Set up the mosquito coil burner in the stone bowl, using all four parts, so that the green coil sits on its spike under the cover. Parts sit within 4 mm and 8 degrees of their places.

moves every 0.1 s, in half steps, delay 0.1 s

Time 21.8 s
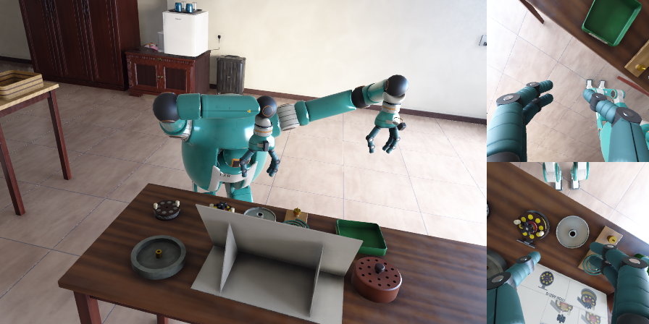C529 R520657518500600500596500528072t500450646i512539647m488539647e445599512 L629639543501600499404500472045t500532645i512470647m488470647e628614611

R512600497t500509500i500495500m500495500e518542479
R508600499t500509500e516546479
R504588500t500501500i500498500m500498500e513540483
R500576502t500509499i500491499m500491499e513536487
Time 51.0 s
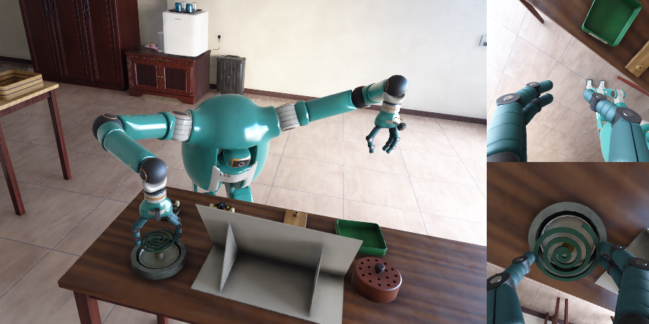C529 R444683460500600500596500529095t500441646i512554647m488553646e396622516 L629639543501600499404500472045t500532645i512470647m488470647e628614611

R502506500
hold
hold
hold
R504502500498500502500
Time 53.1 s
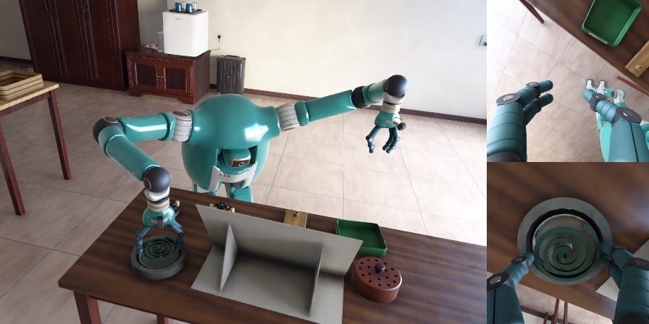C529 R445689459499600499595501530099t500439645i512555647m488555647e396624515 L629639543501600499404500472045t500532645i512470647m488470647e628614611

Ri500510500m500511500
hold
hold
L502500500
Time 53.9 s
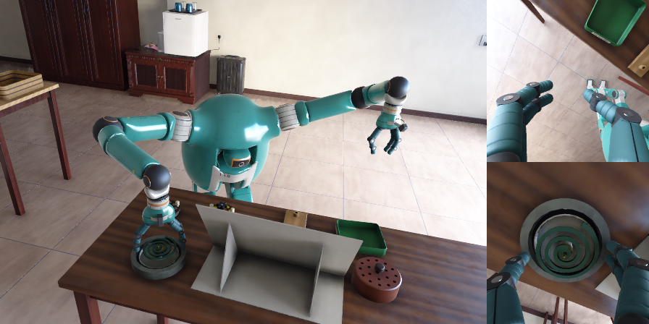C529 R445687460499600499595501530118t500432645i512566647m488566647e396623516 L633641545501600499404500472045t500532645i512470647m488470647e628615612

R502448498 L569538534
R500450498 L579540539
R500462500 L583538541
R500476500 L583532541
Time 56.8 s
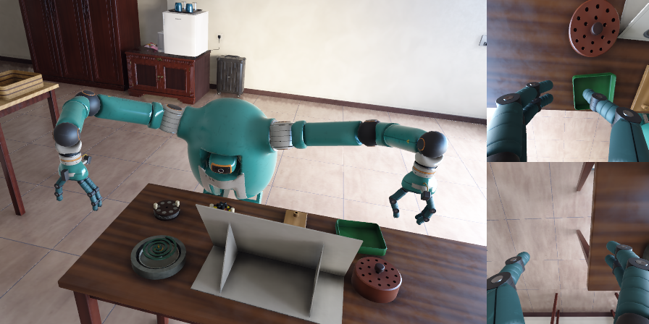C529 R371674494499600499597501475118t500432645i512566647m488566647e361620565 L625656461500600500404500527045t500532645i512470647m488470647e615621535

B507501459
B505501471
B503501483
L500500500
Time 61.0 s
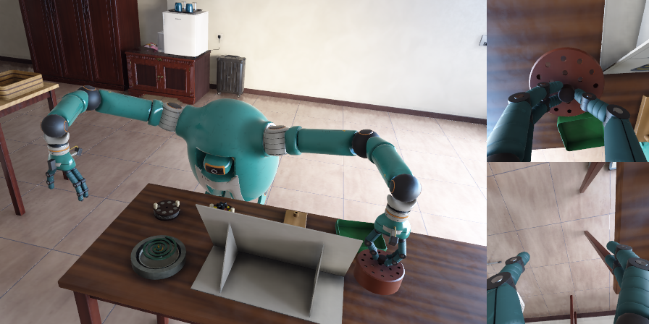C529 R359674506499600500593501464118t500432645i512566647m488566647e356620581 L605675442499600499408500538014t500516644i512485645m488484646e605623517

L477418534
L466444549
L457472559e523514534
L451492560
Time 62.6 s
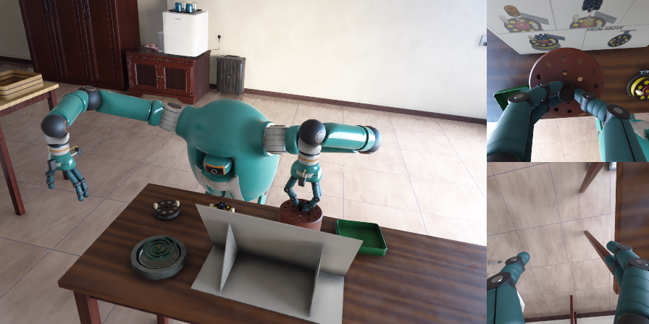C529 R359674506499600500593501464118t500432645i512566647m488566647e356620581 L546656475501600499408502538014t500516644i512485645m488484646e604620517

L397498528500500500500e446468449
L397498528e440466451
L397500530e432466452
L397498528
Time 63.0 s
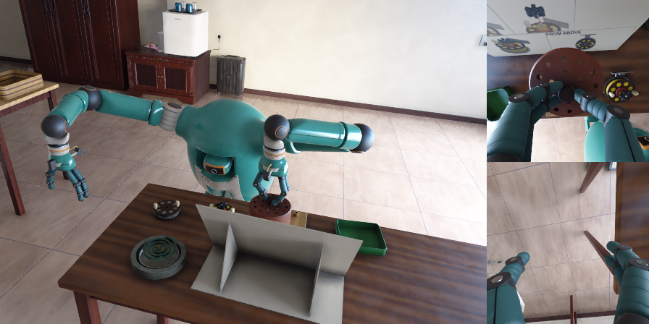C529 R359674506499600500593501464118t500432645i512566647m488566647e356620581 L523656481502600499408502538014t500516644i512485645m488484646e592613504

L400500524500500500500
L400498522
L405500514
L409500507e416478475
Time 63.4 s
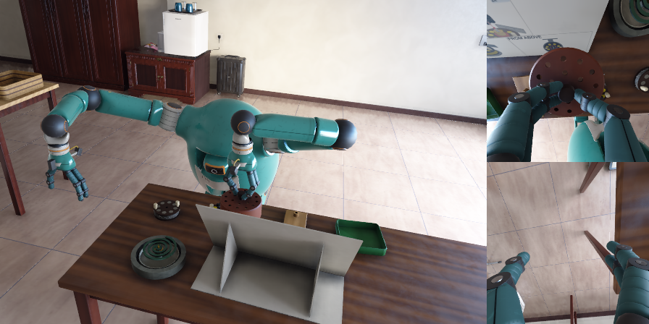C529 R359674506499600500593501464118t500432645i512566647m488566647e356620581 L501656486502600499408502538014t500516644i512485645m488484646e573607494

L414500499
L414498491
L419498483
L424500478498500500500
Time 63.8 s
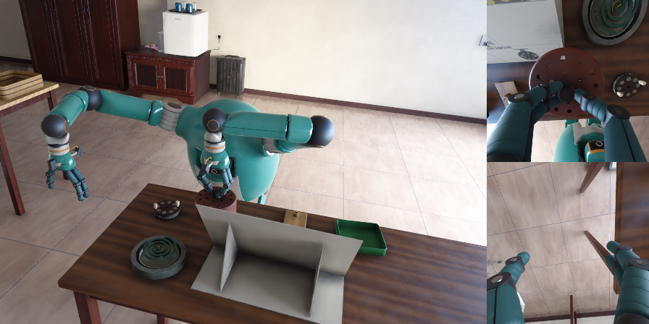C529 R358674506499600500593501464118t500432645i512566647m488566647e356620581 L481656486502600500408502538014t500516644i512485645m488484646e554603489

L426500470
L429500464e428500498
L433500456
L436498451
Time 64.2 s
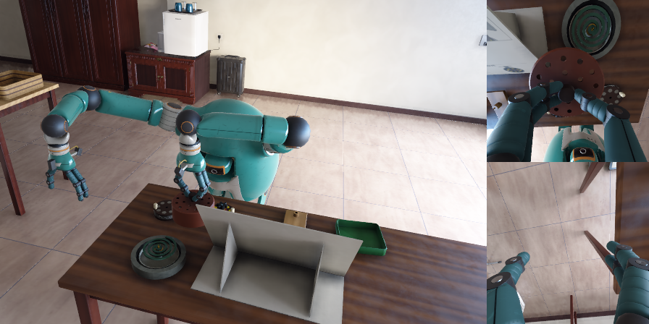C529 R358674506499600500593501464118t500432645i512566647m488566647e356620581 L464656480503600499408503538014t500516644i512485645m488484646e537604487

L437498441
L437500433
L444510429
L451520436498500500500
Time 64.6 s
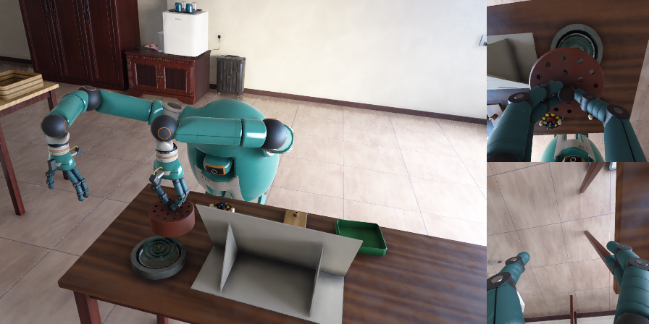C529 R359674506499600500593501464118t500432645i512566647m488566647e356620581 L450656467503600499408503538014t500516644i512485645m488484646e520607487

L469536457
L488548481
L499542494
L500530498
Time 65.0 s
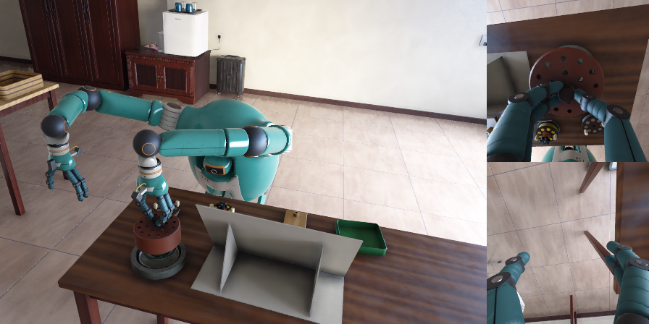C529 R358674506499600500593501464118t500432645i512566647m488566647e356620581 L443664457503600499408503538014t500516644i512485645m488484646e509614488

L500514500
L500506500
hold
hold
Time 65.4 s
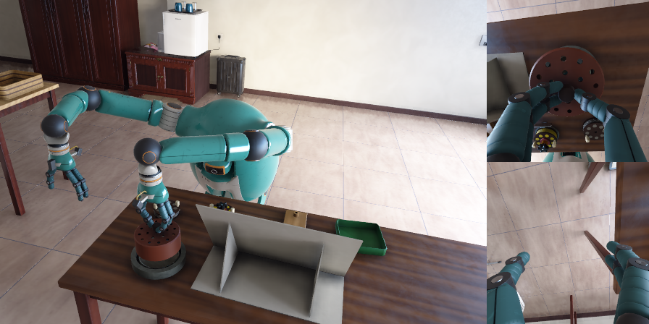C529 R358674506499600500593501464118t500432645i512566647m488566647e356620581 L443668457503600499408503538014t500516644i512485645m488484646e510616487

hold
L500500506
L497504512502500502500
L497514514502500504500
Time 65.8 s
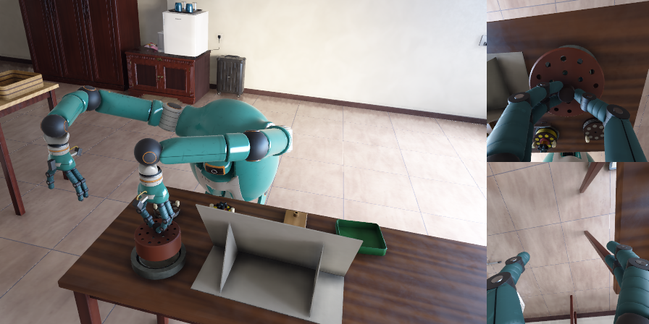C529 R358674506499600500593501464118t500432645i512566647m488566647e356620581 L443668458502600499408503538014t500516644i512485645m488484646e510616487

L499528510e510502495
L500534504
L500532502
L500532500
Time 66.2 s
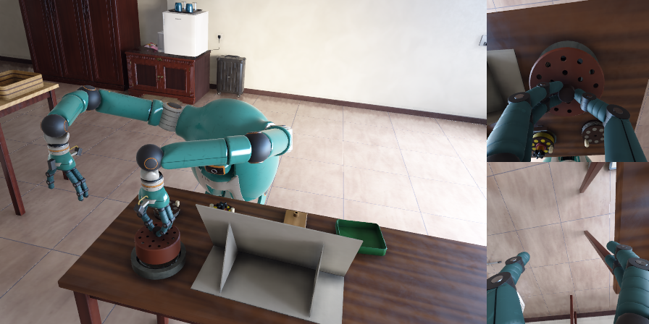C529 R358674506499600500593501464118t500432645i512566647m488566647e356620581 L442674460501600499408501538014t500516644i512485645m488484646e512617486

L500530498
L500522500
L500512502
L500508500
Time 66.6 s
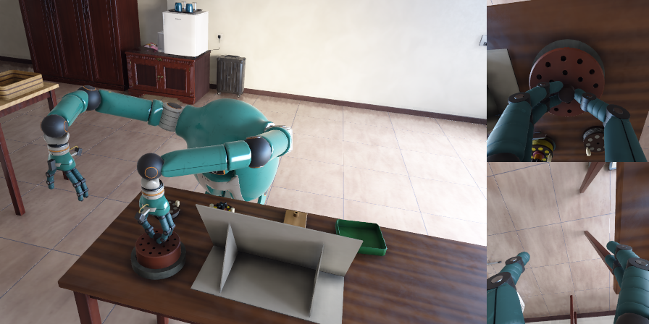C529 R358674506499600500593501464118t500432645i512566647m488566647e356620581 L442680460501600499408501538014t500516644i512485645m488484646e512620485

L500506500
hold
hold
L500502500
L500504500t500487495i500511496m500511496
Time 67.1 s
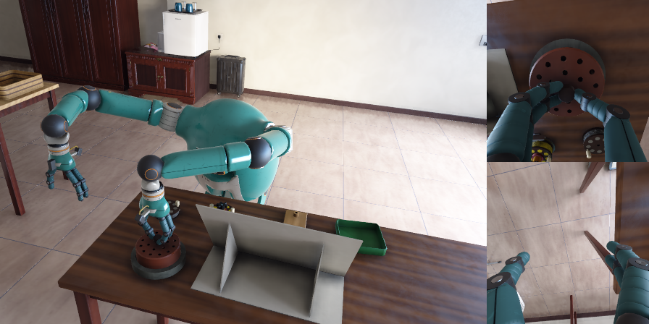C529 R358674506499600500593501464118t500432645i512566647m488566647e356620581 L442681460501600499408501538014t500516644i512485645m488484646e513620484

Lt500495499i500504499m500504499
L500502500500502500500t500501500i500499500m500499500
Lt500502500i500498500m500498500
Lt500503500i500497500m500497500
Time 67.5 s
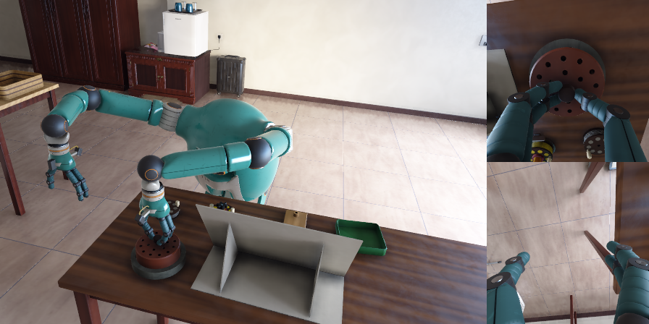C529 R359674506499600500593501464118t500432645i512566647m488566647e356620581 L442682460501600499408501539017t500518644i512483646m488483646e513621484

Lt500504500i500496500m500496500
L500498500t500514500i500486500m500486500
L500486500t500522501i500479501m500479501
L500470500500498500500i500481501m500481501
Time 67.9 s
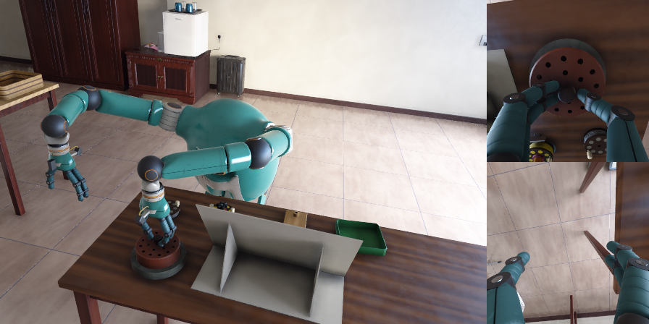C529 R358674506499600500593501464118t500432645i512566647m488566647e356620581 L442681460501600499408501539033t500526645i512476646m488475646e513621484

L500450500
L502434502i500494500
L511420511
L522412520
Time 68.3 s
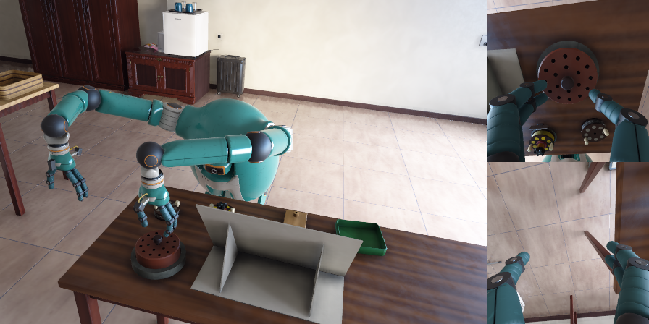C529 R358674506499600500593501464118t500432645i512566647m488566647e356620581 L443669460501600499408501538064t500541645i512460647m488460647e512616486

L535424537
L546444548
L545468544
L535488535502500500500e542482499
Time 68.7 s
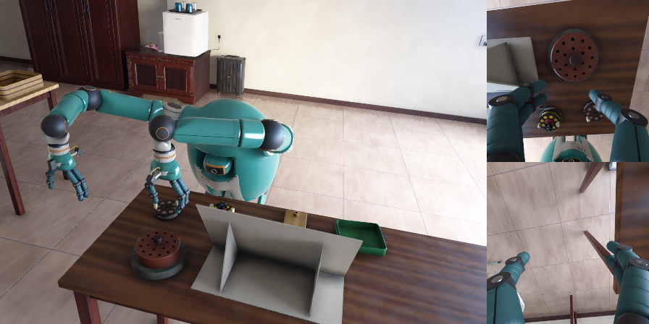C529 R359674506499600500593501464118t500432645i512566647m488566647e356620581 L451654468501600499408501538065t500542645i512459647m488460647e521607487

L526498526e536488501
L519500518e524494500
L509500511e510496501
hold
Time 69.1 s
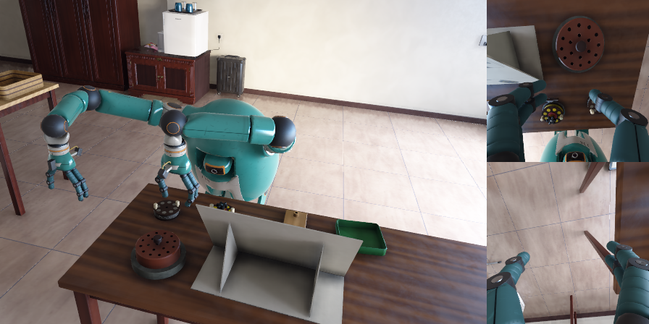C529 R359674506499600500593501464118t500432645i512566647m488566647e356620581 L456654474500600499408501538065t500542645i512459647m488460647e529604487

hold
hold
hold
hold
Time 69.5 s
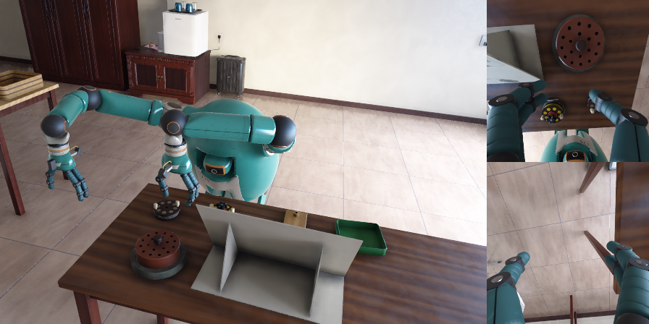C529 R358674506499600500593501464118t500432645i512566647m488566647e356620581 L456654474501600500408501538065t500542645i512459647m488460647e529604487

hold
hold
hold
hold
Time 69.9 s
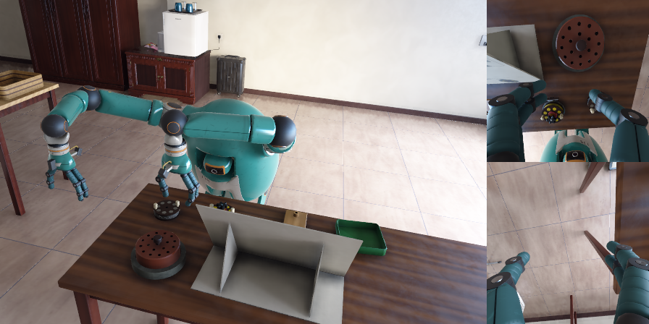C529 R358674506499600500593501464118t500432645i512566647m488566647e356620581 L456654474501600500408501538065t500542645i512459647m488460647e529604487

done
